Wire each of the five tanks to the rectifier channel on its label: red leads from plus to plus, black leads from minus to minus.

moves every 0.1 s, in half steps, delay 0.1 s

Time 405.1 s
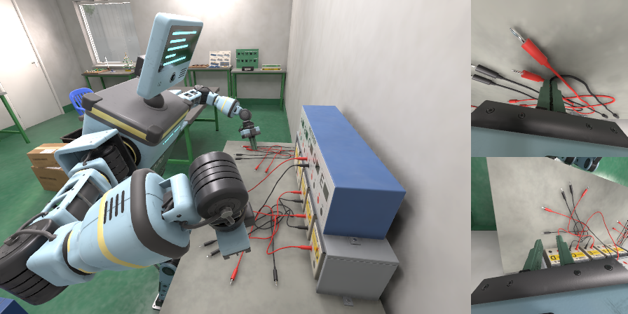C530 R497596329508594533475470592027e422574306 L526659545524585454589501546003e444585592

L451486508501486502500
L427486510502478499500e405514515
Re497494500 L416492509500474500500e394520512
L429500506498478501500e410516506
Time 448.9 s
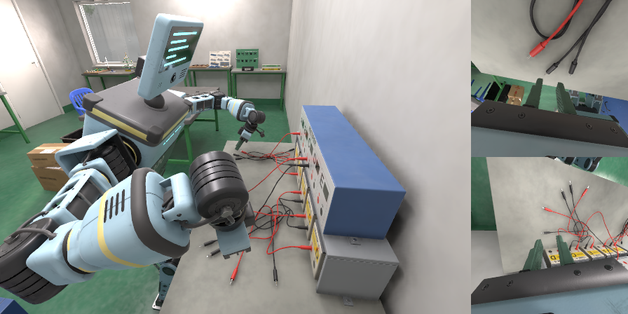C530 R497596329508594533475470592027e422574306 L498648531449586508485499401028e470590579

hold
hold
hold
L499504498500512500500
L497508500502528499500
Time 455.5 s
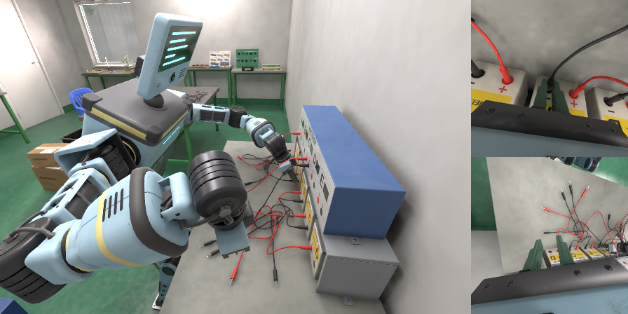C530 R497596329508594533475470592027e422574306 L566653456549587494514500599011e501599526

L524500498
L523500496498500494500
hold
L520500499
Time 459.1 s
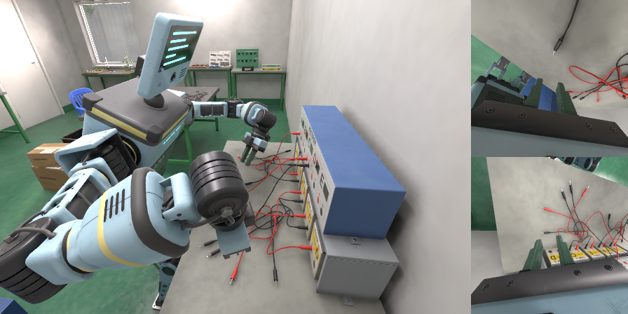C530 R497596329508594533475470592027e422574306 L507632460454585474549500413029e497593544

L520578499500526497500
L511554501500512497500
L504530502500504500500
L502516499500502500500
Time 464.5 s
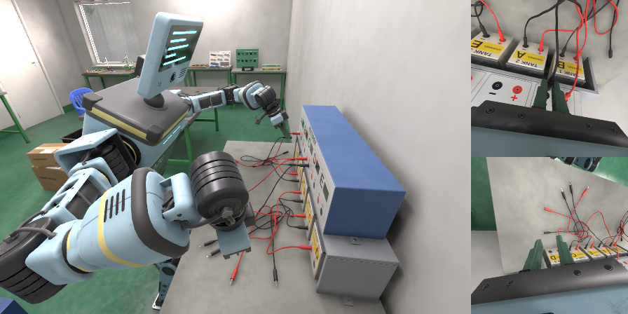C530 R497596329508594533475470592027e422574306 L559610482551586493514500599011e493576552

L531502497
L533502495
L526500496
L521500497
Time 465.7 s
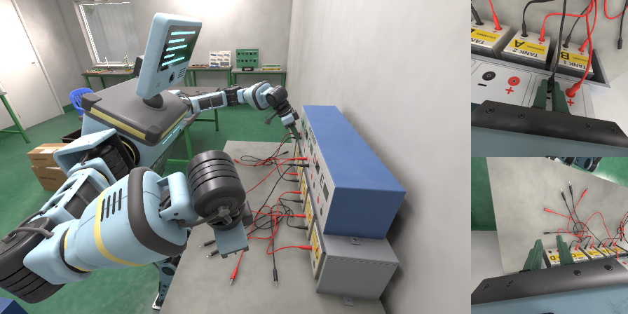C530 R497596329508594533475470592027e422574306 L570610481549587493514499599011e497576544

hold
R512514505497516497500 L510502499
R523528512495536494500 L503502500
R530540519492554491500 L500502500
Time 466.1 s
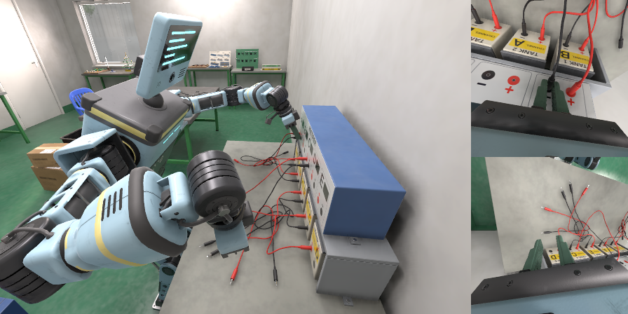C530 R498597330511594531480471594027e421574306 L571610481550586493514499599011e497576544

R534546524490566488500 L497502500499500498517
R533550527488570486500
R532550525487572488500 L497496503
R531550524484574490500e528500505 L484476506500506500500
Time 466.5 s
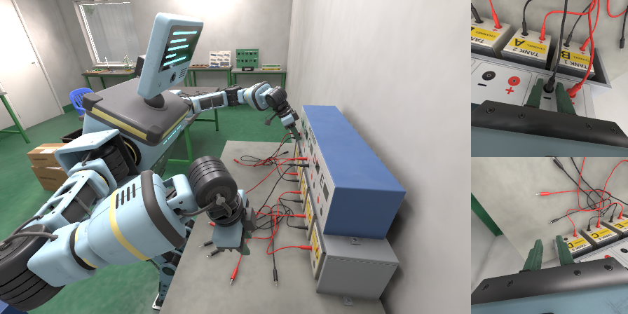C530 R505607335530594514522479595027e418577305 L570610481551586493514500599028e497576546

R529552525484574493500e550496510 L467454510498512501500
R525550523482574494500e569496520 L445446537497518505500
R524550522482572497500e584500528 L429454568496520514500
R524548525482572500500e596500539 L427466594491520521500
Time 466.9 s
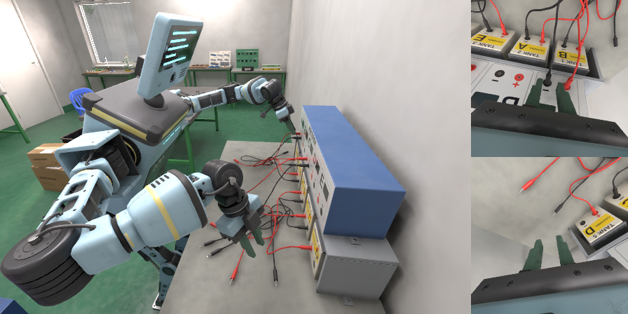C530 R511619340534592482569488571027e429577307 L563602484549586488522501598028e493573552

R521552524481572503500 L429488608491520526500
R525554526483572504500 L433496612491522526500
R528560523485570507500 L431498614494522526500
R543568513490556506500 L429496614495522528500
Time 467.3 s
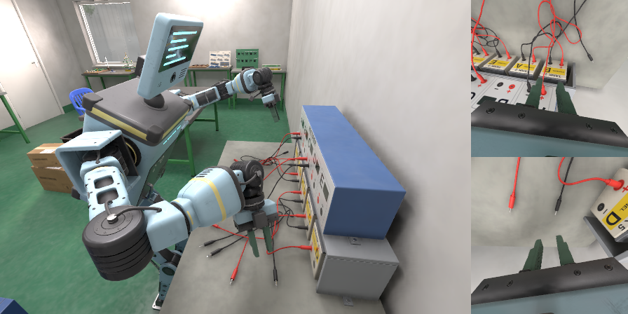C530 R516630345515588455597496526027e451578318 L548597507531592475535513593028e479575571

R552574503494540502500e565532560 L432496611495522528500e439502549
R537564497498524501500 L438496600495520525500
R517544499502510499500 L448496587497516521500
R506524498 L463498558499512514500
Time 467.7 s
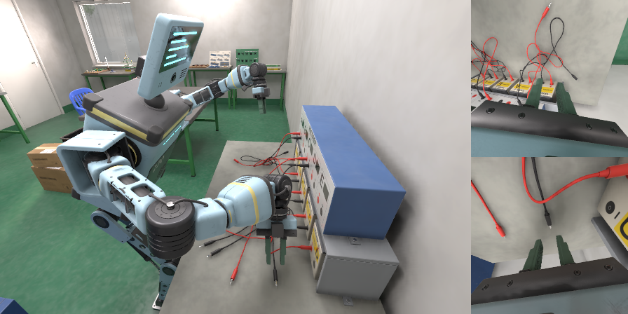C530 R525645347495586448600501493027e466585331 L533596530508594468546525585028e466576581

R502512499502500499500 L479500531499508508500
R500504500500500500500 L492502515
L498502507
R500500500
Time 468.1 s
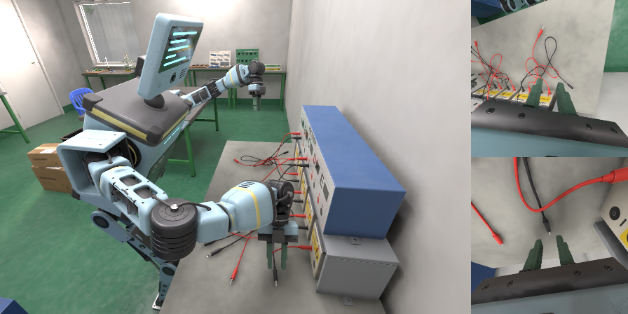C530 R526648347495586449600500491027e466587332 L527596539499594467549529582028e463576583

hold
L500500500
hold
hold
R499522498
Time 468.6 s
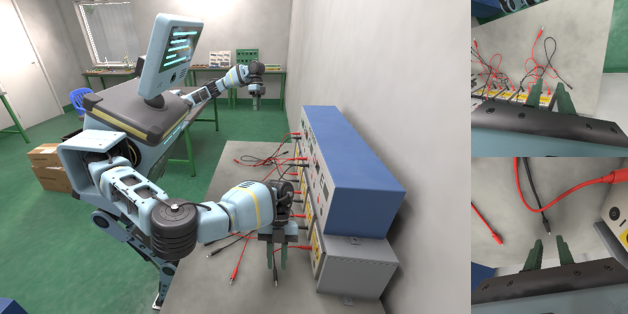C530 R526648347496586449600500491027e466587332 L527596539499594467549529582028e462577584

R499546498500498500500
R499550498
R500540500
R500524500
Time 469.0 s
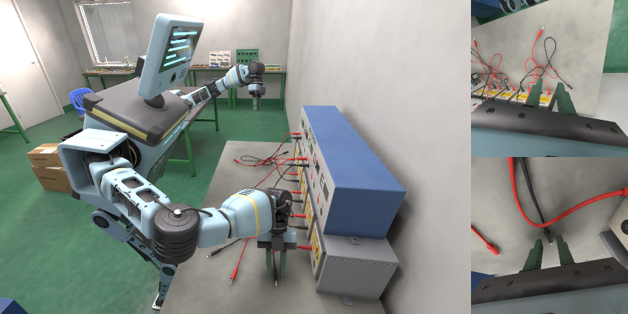C530 R526657346496586449600500492027e466591332 L527596539499594467549529582028e462577584

hold
hold
R500504500500500500472
hold
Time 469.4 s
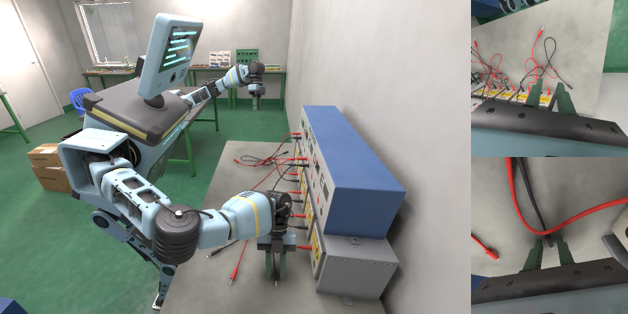C530 R526658346496586449600500492027e466593333 L527596539499594467549529582028e462576584

hold
hold
hold
hold
R499476498500494500500e496480493
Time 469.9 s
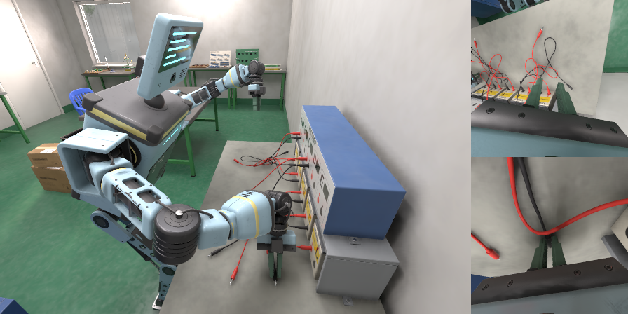C530 R526658347496586449600500492010e466593333 L527596539499594467549529582028e462577584

R493444498500488500500e486464480
R470414502500480500500e468454462
R448402510500468500500e451450449
R453398516500452500500e448450452
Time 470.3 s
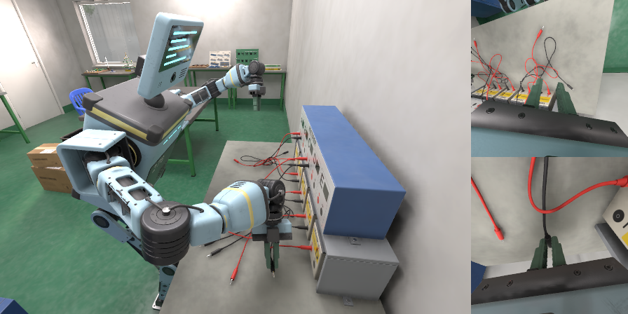C530 R521645347503586449600500505010e463586328 L527596539499594467549529582028e462576584

R470398523498438501500e451450461
R489404528498432501500
R505410530500428500500
R509416529500428500500
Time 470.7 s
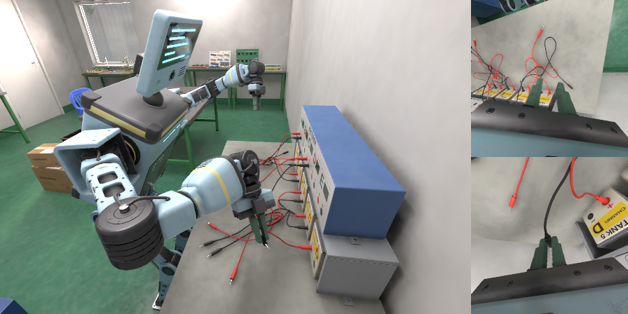C530 R516623353526586455586500550010e452575320 L527596539499594467549529582028e462575584

R512412529500428500500
R517418533498428501500e470470486
R533430532500430500500
R570470530500440500500
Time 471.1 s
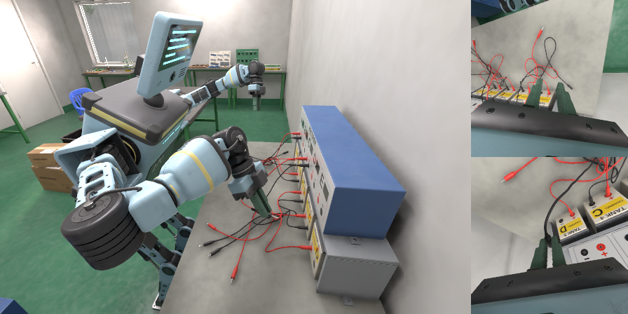C530 R520605360546586476547500588010e445569316 L527597539499594467549529582028e462576584

R602510524500452500500
R597538512500468500500
R574540503499480498500e530514519
R546526498
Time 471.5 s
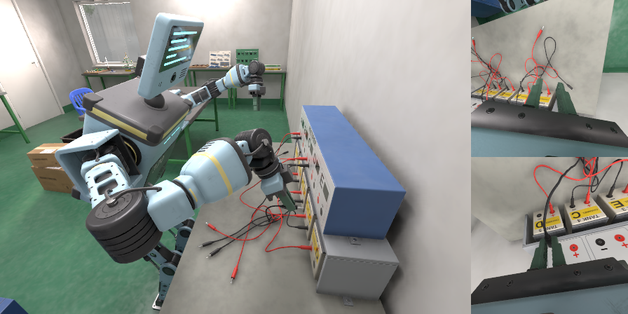C530 R539607364550586492517500599010e451571319 L527596539499594467549529582028e462576584

R524510498500498500500
R512504498
R507502499
hold
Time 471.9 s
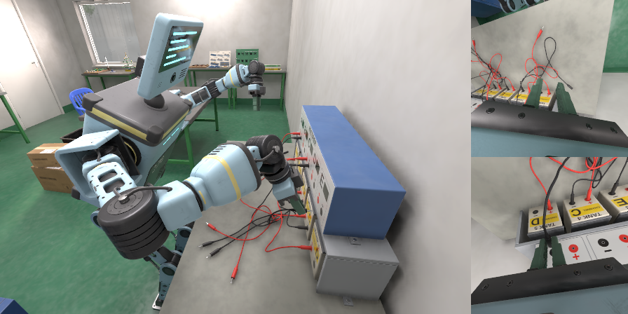C530 R544609363551586493514500599010e454571322 L527596539499594467549529582028e462576584

R500502500
hold
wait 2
R514502498499500498500
R529502497499500496500
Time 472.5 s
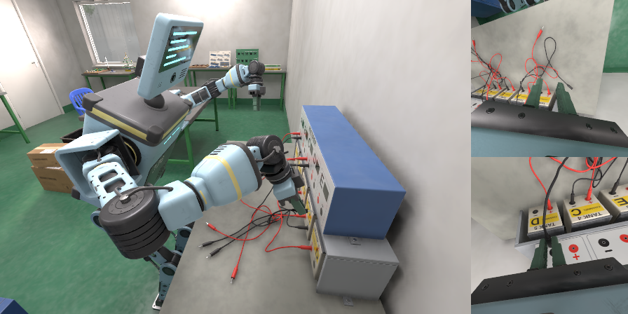C530 R544609363551586493514500599010e455571322 L527596539499594467549529582028e462576584

R529502497
R521500497
R519500497
R520500496
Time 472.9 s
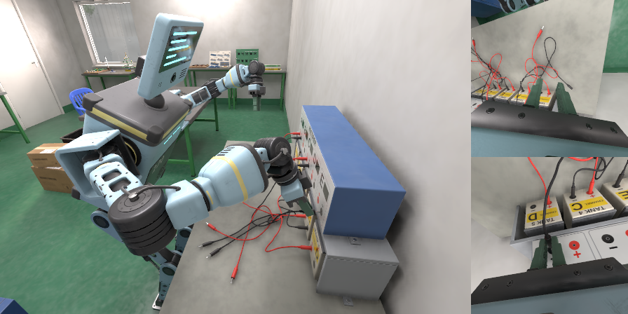C530 R550610362552585492514500599010e458572324 L527596539499594467549529582028e462576584

R523500496
R530500495
R532502494
R536502493
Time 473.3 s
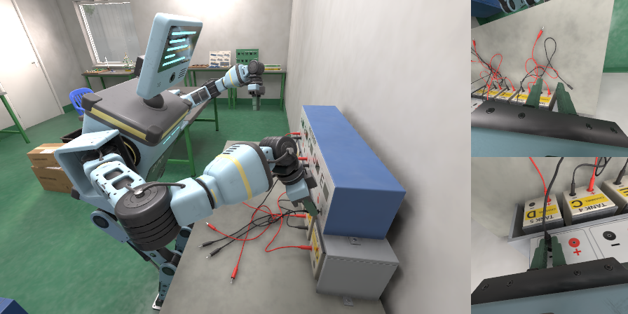C530 R552609362551586493514500599011e460572326 L526596539499594467549529582028e462576584

hold
R525502495
hold
hold
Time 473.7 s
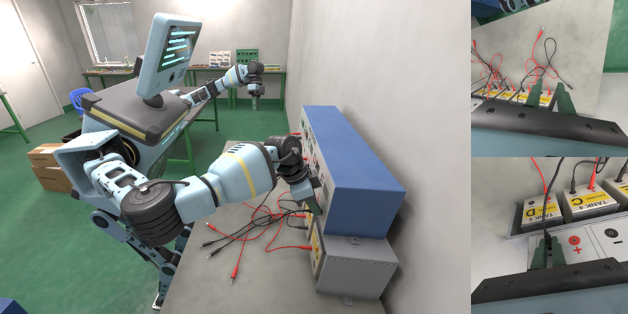C530 R554609362550586493514500599010e462572328 L526596539499594467549529582028e462576584

R513504497
R504504499
R502504499e489494491
R500502500500498497517e493492495
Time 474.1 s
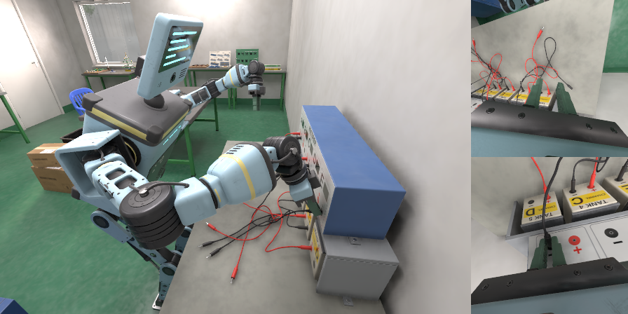C530 R554609362552585492514500599010e461572327 L527596539499594467549529582028e462576584

R500502500e499498498
Re499504498
hold
R496496501500502500500
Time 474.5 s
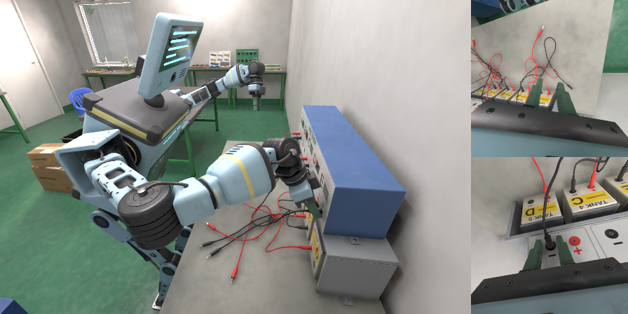C530 R554609362552585493513500599027e460572326 L527596539499594467549529582028e462576584

R483478501500508500500
R463460500500516500500
R432470495500536500500
R407496487500556500500
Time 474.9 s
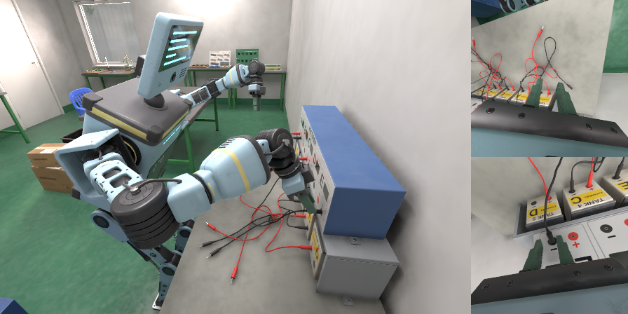C530 R548604362551585488523500597027e458570325 L527596539499594467549529582028e462576584

R401528479500568500500e477496483
R403556475501572502500e483504486
R407568474503574503500
R411568476503574503500
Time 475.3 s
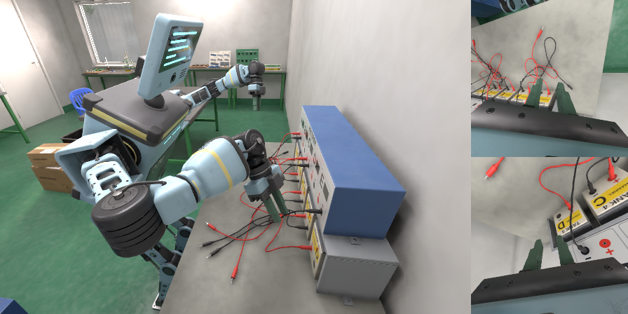C530 R526611358539585465568499573027e453569321 L527596539499594467549529582028e462577584

R417568476503574503500
R424568478504574505500e500514497
R432568479505574503500e499506498
R438566480507574502500e495518494
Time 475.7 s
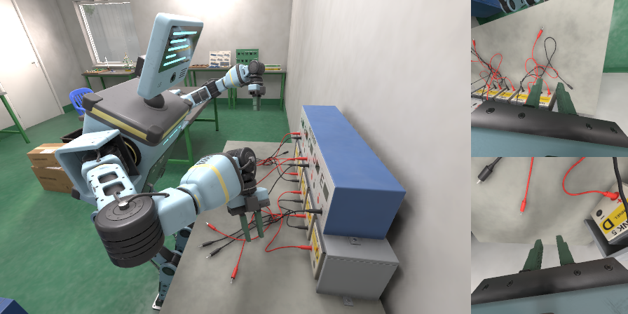C530 R509626353513587452597499526027e453574320 L527596539499594467549529582028e462576584

R441570480507572502500e492534491
R448570482506566500500e488540489
R464562489503550500500e491530492
R478554493500534500500
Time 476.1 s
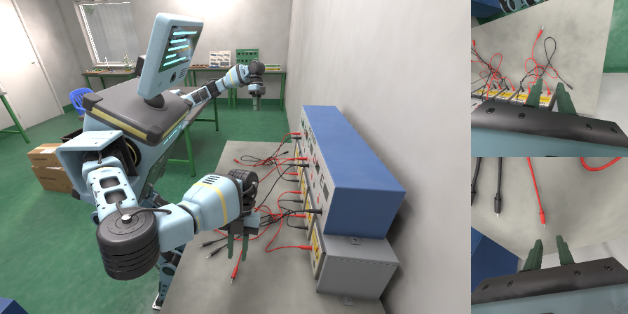C530 R497641348489589455597500474027e451580318 L527596539499594467549529582028e462576584

R489536496496518501500
R496518498494504502500
R500506500493500504500
R502502499494500502500
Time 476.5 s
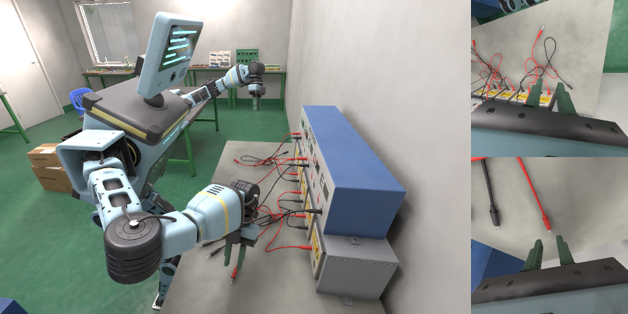C530 R494648348482587454593500464027e452584319 L527596539499594467549529582028e462576584

hold
R500500500498500501500
hold
hold
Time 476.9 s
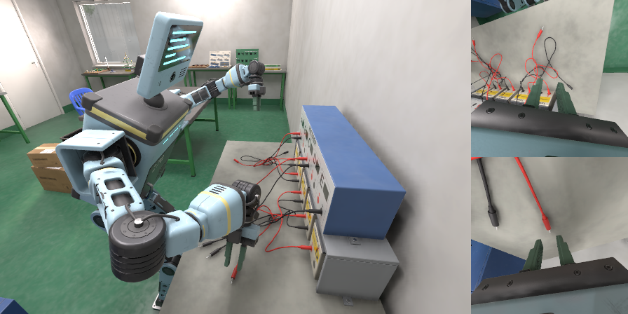C530 R495648347481586452593500463027e453584320 L527596539499594467549529582028e462576584

R501522504500496500500
R502546509502492499500
R502550506
R501540502500498500500
